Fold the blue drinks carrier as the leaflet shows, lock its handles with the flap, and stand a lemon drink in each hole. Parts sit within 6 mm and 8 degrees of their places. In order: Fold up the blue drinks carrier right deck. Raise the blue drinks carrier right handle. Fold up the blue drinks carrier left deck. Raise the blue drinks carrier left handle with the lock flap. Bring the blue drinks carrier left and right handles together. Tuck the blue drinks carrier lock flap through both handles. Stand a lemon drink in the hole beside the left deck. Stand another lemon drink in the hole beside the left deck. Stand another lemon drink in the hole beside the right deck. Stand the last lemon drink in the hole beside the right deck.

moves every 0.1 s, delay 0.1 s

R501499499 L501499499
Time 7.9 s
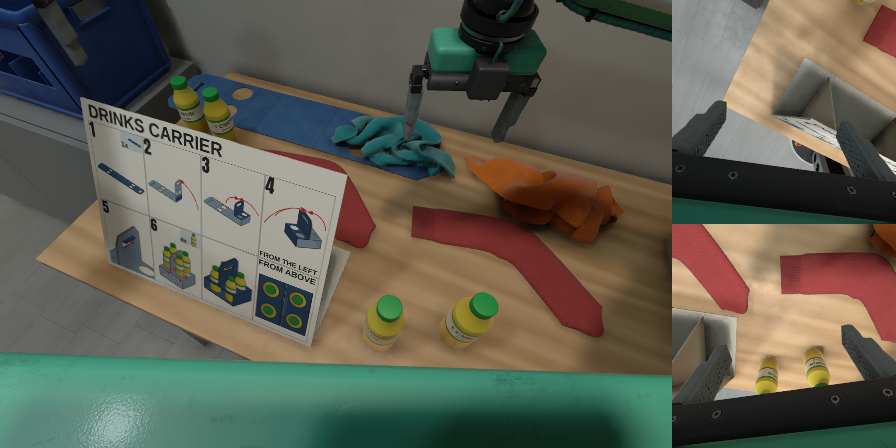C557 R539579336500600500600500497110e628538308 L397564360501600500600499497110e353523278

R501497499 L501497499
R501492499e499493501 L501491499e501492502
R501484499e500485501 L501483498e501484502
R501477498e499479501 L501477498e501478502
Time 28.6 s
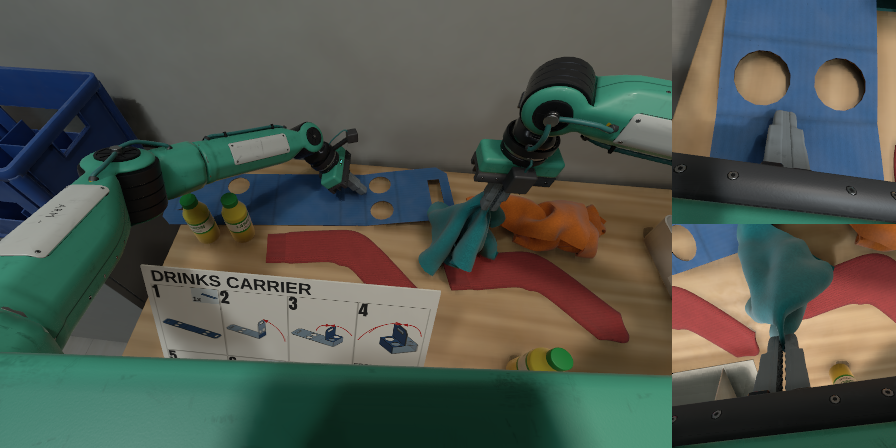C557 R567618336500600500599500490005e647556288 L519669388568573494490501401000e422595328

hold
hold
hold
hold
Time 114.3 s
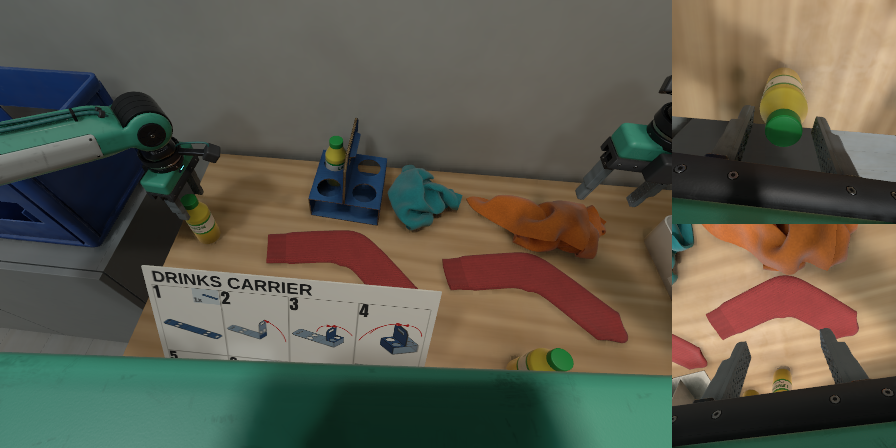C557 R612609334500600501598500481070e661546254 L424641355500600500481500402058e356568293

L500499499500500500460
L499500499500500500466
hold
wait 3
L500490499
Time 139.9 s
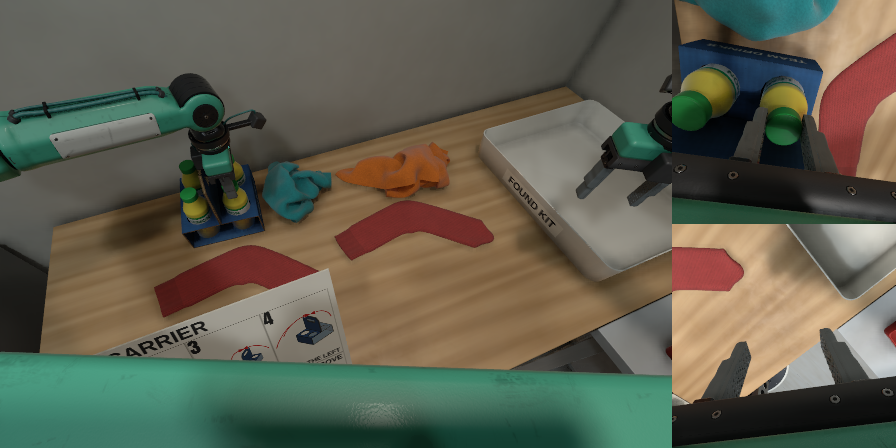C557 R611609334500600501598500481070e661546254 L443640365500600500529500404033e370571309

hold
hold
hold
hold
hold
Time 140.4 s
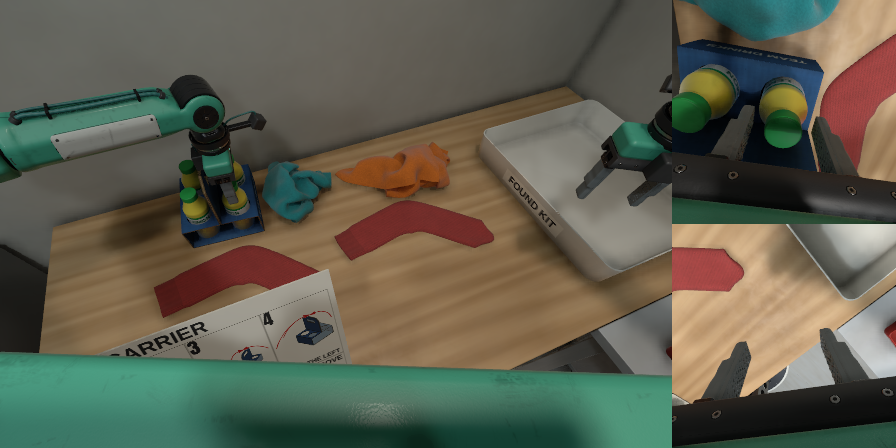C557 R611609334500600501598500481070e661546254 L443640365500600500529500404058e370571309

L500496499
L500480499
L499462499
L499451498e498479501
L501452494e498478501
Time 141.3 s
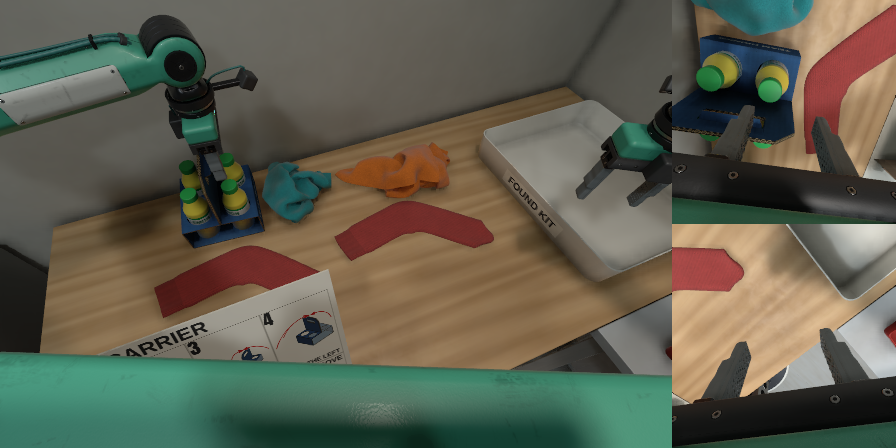C557 R611609334500600501598500481070e661546253 L446614358500600500529500404058e367560307

L508487468
L503495487
hold
hold
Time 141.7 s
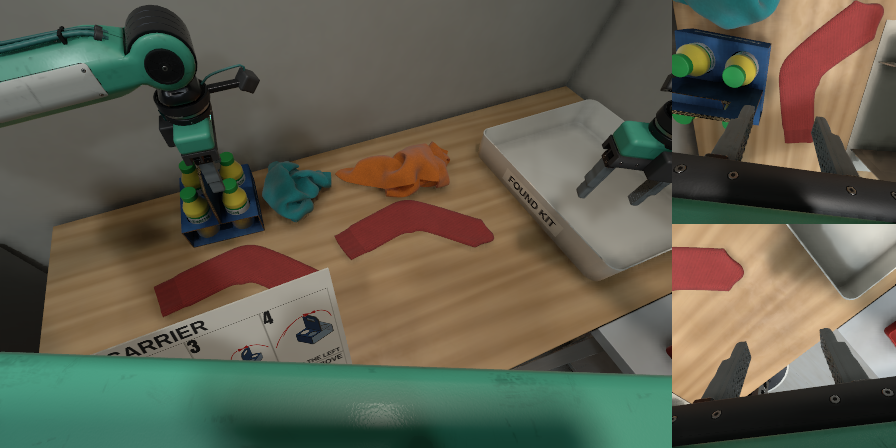C557 R611608334500600501598500481070e661546254 L449607346500600501529501404058e365557306

hold
hold
hold
L500500499
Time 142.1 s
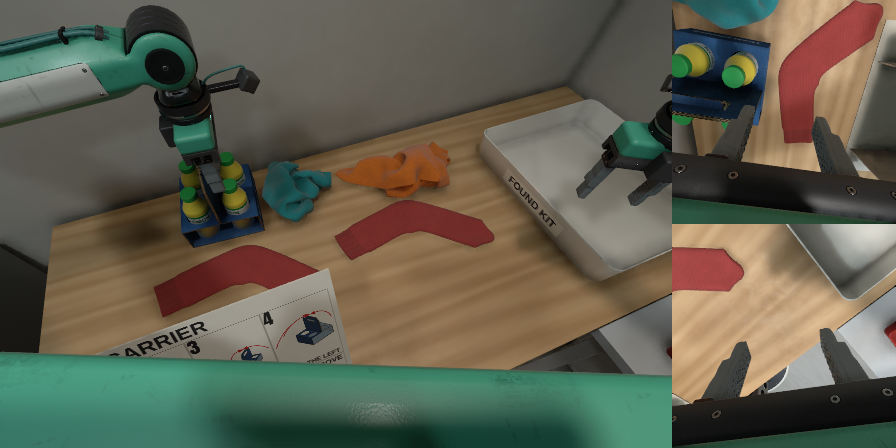C557 R611608334500600501598500481070e661546254 L449607346500600500529500404058e365557306

L500500499
hold
hold
hold
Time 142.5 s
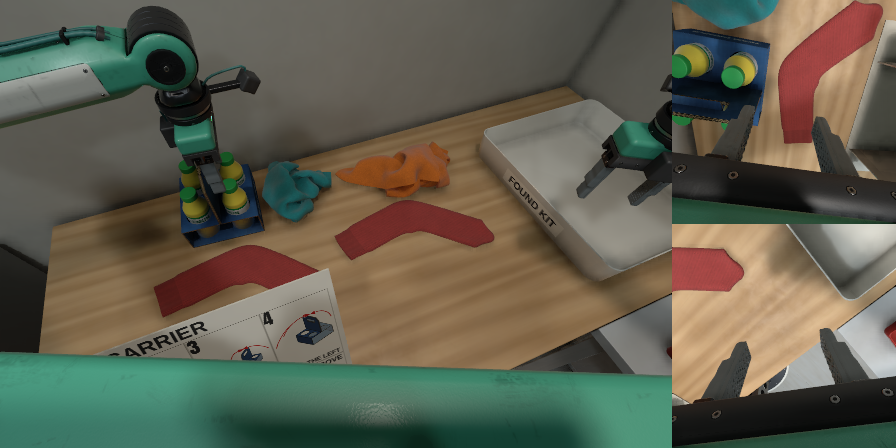C557 R611608334500600501598500481070e661546254 L449608346500600500529500404058e365557306

hold
hold
hold
hold
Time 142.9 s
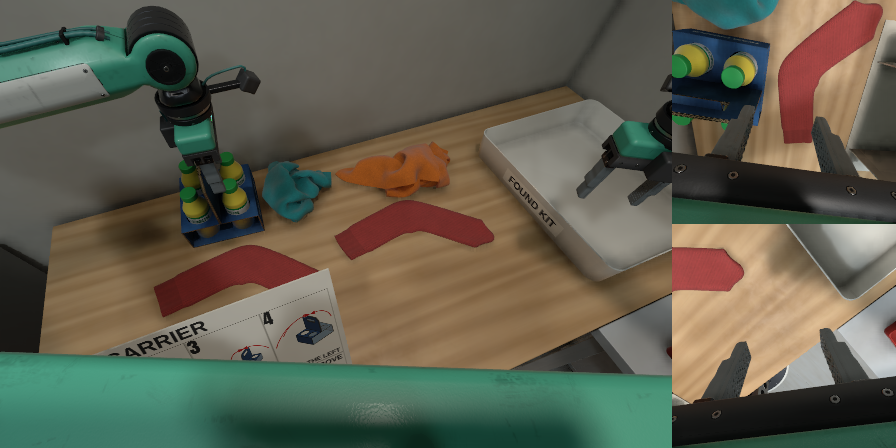C557 R611608334500600501598500481070e661546254 L449608346500600500529500404058e365557306

hold
hold
hold
hold
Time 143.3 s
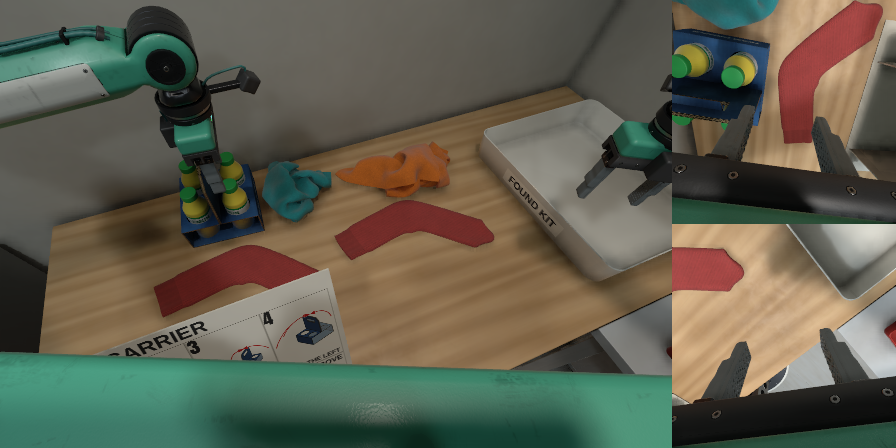C557 R611608334500600501598500481070e661546254 L449608346500600500529500404058e365557306

done
